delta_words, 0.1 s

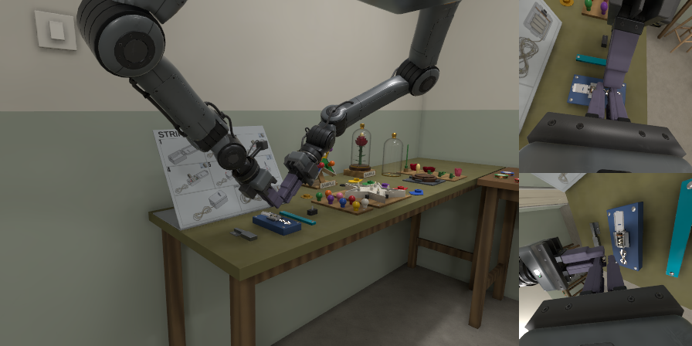R 67 231 859, -54 71 -45, 54 70 45, 12. L 41 242 847, 54 71 45, 64 0 -77, 11. Base. Camera 321, 0 19 98, 100 0 0

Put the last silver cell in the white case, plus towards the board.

R left 1 close 3 L close 2 B500500500
